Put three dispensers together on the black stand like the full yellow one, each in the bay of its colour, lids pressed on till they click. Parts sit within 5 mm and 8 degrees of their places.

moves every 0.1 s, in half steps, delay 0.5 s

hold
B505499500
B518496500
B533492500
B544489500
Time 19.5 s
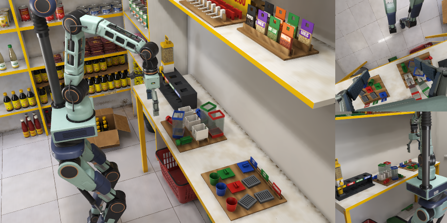C534 R479724597501600500476500597138e399630625

B549488500
B544489500
B532492500
B515496500
hold
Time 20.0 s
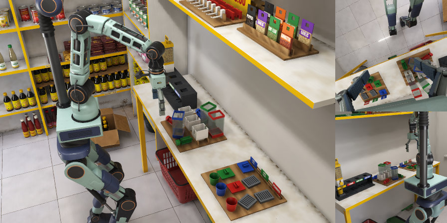C534 R489724597501600500476500597138e406630625

hold
hold
hold
hold
R503504526500500497460
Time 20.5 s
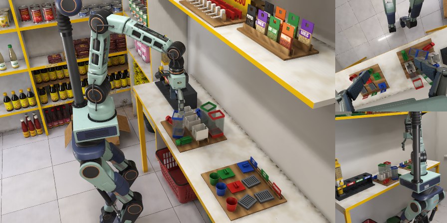C534 R507725597500600500476500597138e427630625

R509510555502498496460
R513522581500496494460
R516536594502496493460
R516544596502496493461
R517546598504496492500
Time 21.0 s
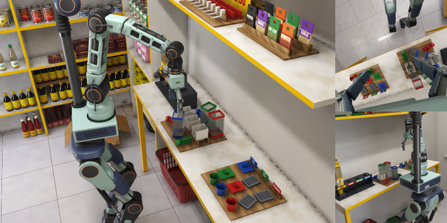C534 R506724597501600500476500597138e426630625

R516548596504496492500
R514550595504496492500
R516550594504494492500
R517550595504494492500
R516552594504496492500
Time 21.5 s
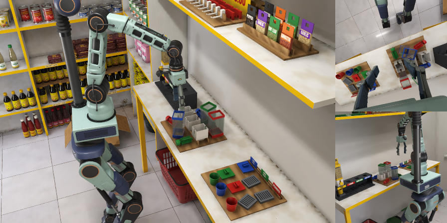C534 R510733620507600501473501596079e425630627

R516552591505496491500
R515554592505494491500
R516556591504494492500
R516560588504496492500
R513562578505496491500
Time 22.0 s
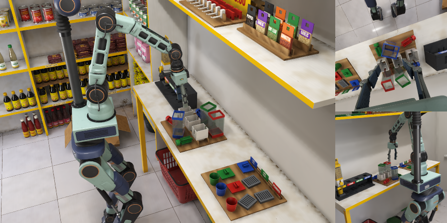C534 R515745644513599504469501595076e431631631

R508558556504496492500
R506548532503498495500
R505528512
hold
hold
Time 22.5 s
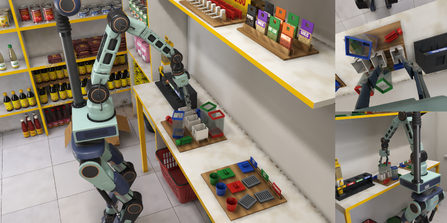C534 R519760668520598507465500594076e443636639

hold
R494518502500498497500
R491538505
R494550505
R498550501
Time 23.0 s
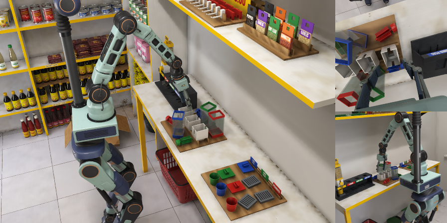C534 R521771677524597509464500593076e449640644

R500540500502500499500
R500528500
R499514498
R500504500
R500500500
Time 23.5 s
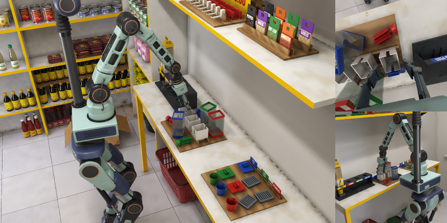C534 R519777678525596510463500593076e453642646

R500500500500500500476
hold
hold
hold
hold
hold
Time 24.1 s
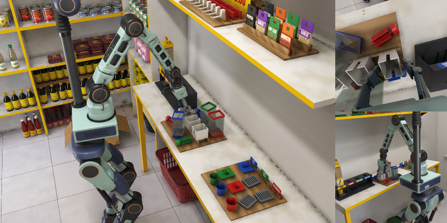C534 R519784678525596510463500593076e457645648

R500498500500500500494
R500486500
R500474500
R500464500
R501462502
R500474500
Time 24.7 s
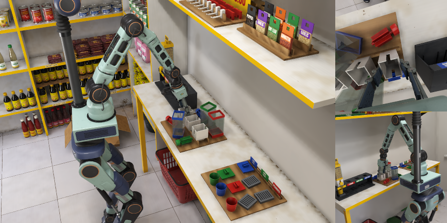C534 R519784678525596510463500593057e457645648

hold
hold
hold
R499474508
R498448523
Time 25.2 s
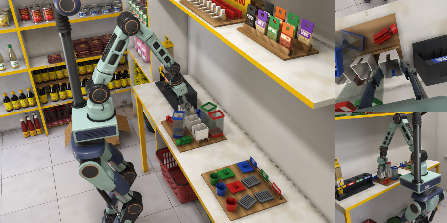C534 R519777678525596510463500593057e452641646

R492430543
R489428561
R488428576
R486436583498502501500
R483452592
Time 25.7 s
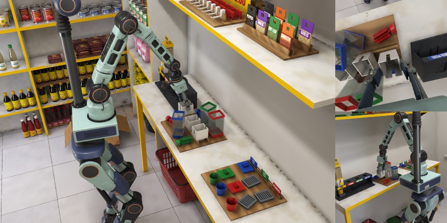C534 R519774678525596510463500593057e450640645

R481466599
R480478603
R480484603
R478490605
R478494605502500499500
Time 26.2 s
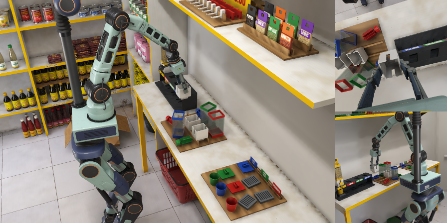C534 R516754698525596509464500593057e440636648

R478496605
R478498605
R479500606
R479502606
R480508600
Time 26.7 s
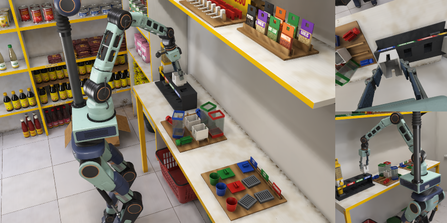C534 R510749726524597509464500593057e441640660

R481514592
R487524568
R492528540500500500500
R499518517
hold
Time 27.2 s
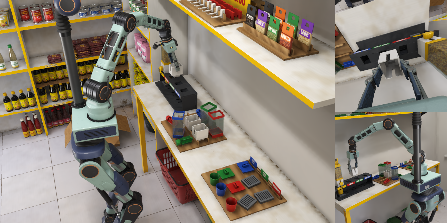C534 R505749752525597509464501593057e444650676

hold
hold
R494512500502500499500
R489524499
R490526498502500499500
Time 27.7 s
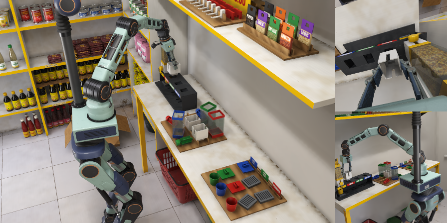C534 R502754768525597509464501593057e445661688

R497520500
R500520500
R500524500
R500524500
R500518500
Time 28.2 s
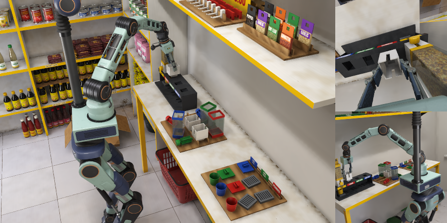C534 R501757767525596510464500593057e445660687

R500508500
hold
hold
R500506500500500500512
hold
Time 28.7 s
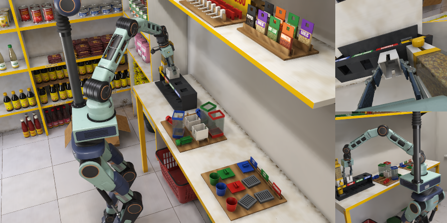C534 R501763767525596510464500593057e445662689

hold
R500500500
R497486500
R492464496
R488448492
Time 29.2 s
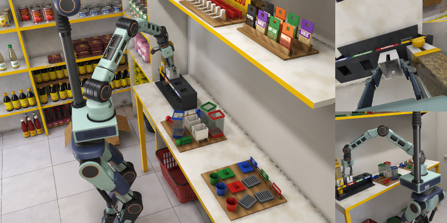C534 R501764767525596510464500593063e445662689

R488446486
R496460467498500504507
R510476440497500505500
R521490417498500507500
R525500406498500507500
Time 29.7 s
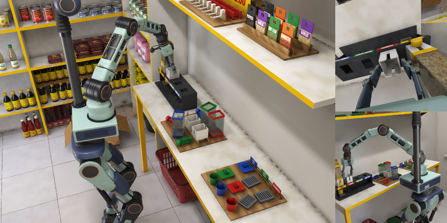C534 R500761767525596510464500593069e444660688

R529506400497500505500
R529510400497500505500
R527512402496500508500
R529514400496500508500
R530516399497500505500
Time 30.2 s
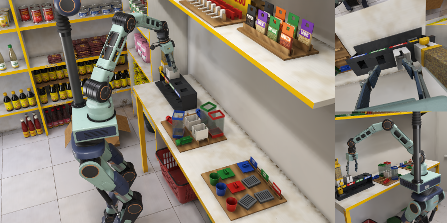C534 R501752752522597509464499593076e443651678

R529516400497500505500
R527518402495500507500
R530518402495500507500
R528518403497500505500
R528516403497500505500
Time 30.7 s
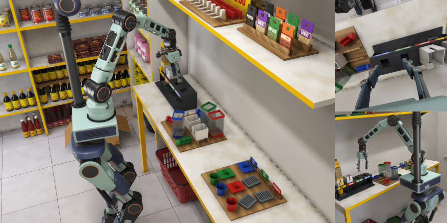C534 R508754727517598507464499593076e446644664

R527518402498500507500
R530518402498500507500
R530520402497500505500
R530522402497500505500
R527526404497500505500
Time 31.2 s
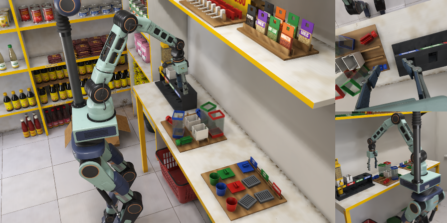C534 R516760698511599505463500593076e449642653

R527528404495500507500
R522530424497500505500
R516534447498500504500
R508528472497500503500
R502514490
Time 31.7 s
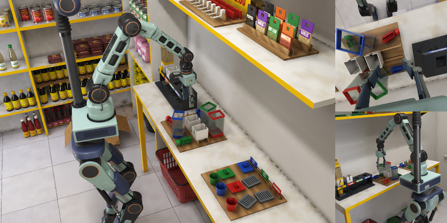C534 R524765671505600503463499593076e454642644

hold
R500500500
hold
R501510502
R503526500499502498500
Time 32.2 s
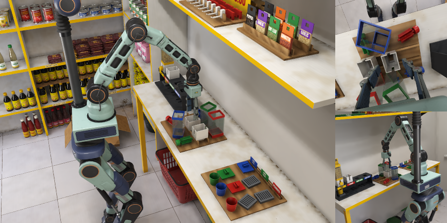C534 R528773656501600501463500593076e462647638

R503538500
R500540500
R500536500
R500528500
R500518500
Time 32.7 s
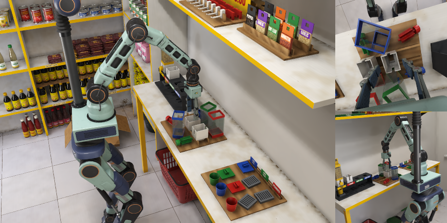C534 R529774656501600500463500593076e463647639

R500508500
hold
hold
R500500500500500500476
hold
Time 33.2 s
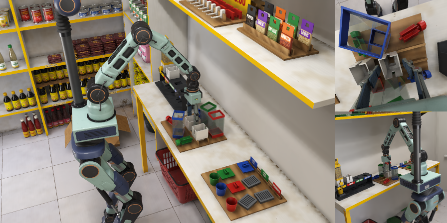C534 R529783656502600500464501593076e468651640

hold
hold
hold
hold
R500494500500500500494
R500480500
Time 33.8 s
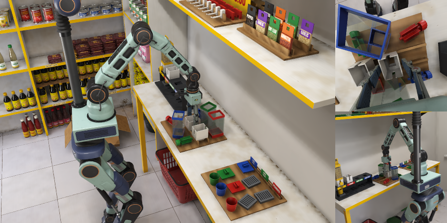C534 R529784656502600500464501593067e468652640

R500468500
R500460500
R500468500
R500484500
hold
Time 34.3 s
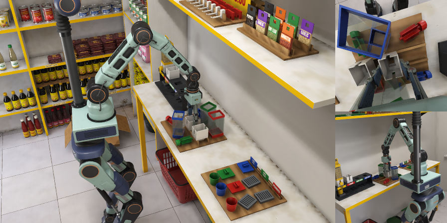C534 R529784656502600500464501593057e468651640

hold
R492482515
R483466533
R471458558
R465460576
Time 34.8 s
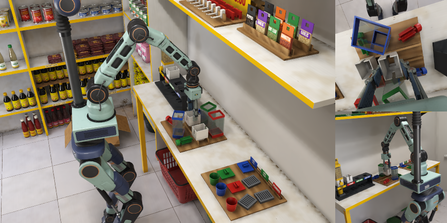C534 R529776656502600500464501593057e464648640

R466458586
R468456587
R474456590
R479456590501502502500
R483458595
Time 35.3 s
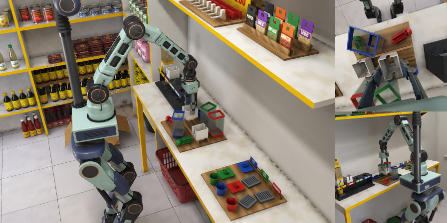C534 R525770663502600500464501593057e459645642

R484464597
R486472598
R486478598
R487486602
R487490602
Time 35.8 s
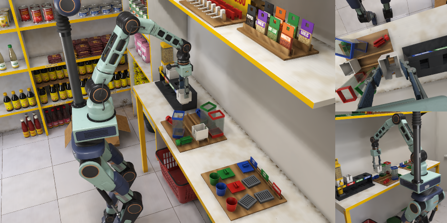C534 R518758687502600500465501593057e452642649

R487496602
R488500601
R489506598503500500500
R489514590
R490524563
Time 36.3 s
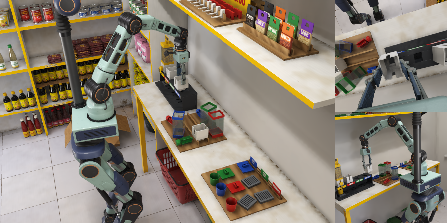C534 R513751717501600500465501594057e453647660

R494528536
R499518514
hold
hold
hold
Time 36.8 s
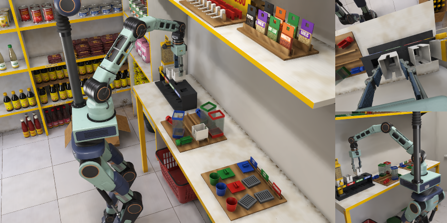C534 R510753742500600500465500594057e457658675

R502504499
R503510500
R503514500499500498500
R502516499
R499520498
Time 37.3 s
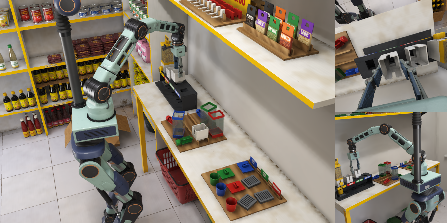C534 R510756745501600501465499594057e457661679

R499524498
R500524500
R501518502
R500510500
hold
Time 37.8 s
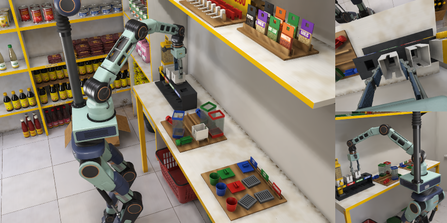C534 R510759745501600500465500594057e458662679

hold
R500504500500500500512
hold
hold
hold
R500484500
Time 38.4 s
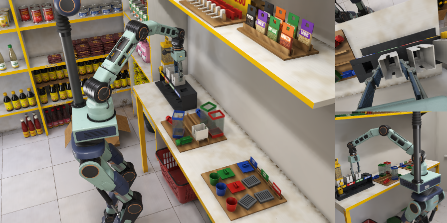C534 R510763745501600500465500594057e459663680

R501460502
R502446493
R505450478
R513464453500500500507
R519482424
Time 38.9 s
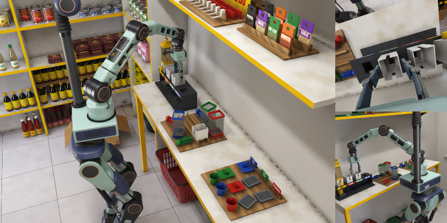C534 R510764745501600500465500594069e459664680

R524496401
R525504393
R525508390
R525512390
R526514392
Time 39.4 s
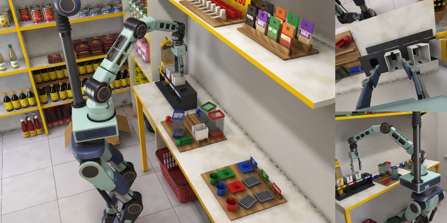C534 R512753740501600500465500594071e457658675

R526516394
R525516393
R525516393
R526518392498500501500
R528518393
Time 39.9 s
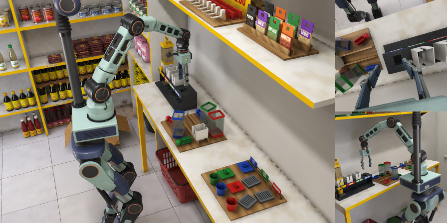C534 R517753715502600501465500594076e455648660

R528518393
R528518393
R528520396
R526522394
R529526395
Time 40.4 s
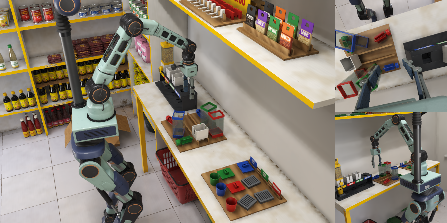C534 R525758682501600501465500594076e456644648

R527528399
R523532415500498500500
R516538442e524518469
R509532467499500498500
R504514489
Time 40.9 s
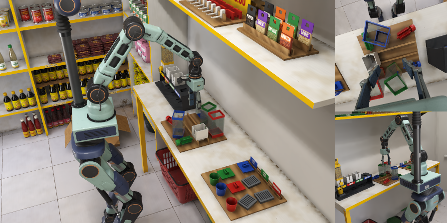C534 R532764653501600500464500593076e460645637

hold
hold
hold
R500518500
R500536500498500501500
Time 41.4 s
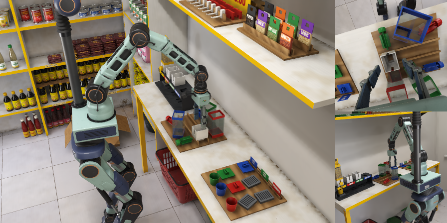C534 R537773634501600501464500593076e467650629

R502544499
R503540500
R500532500
R498524501
R498514501
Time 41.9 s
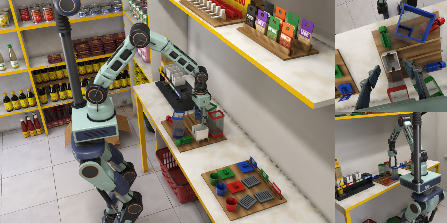C534 R538773634502600500464500593076e467650629

hold
hold
R500498500500498500476
hold
hold
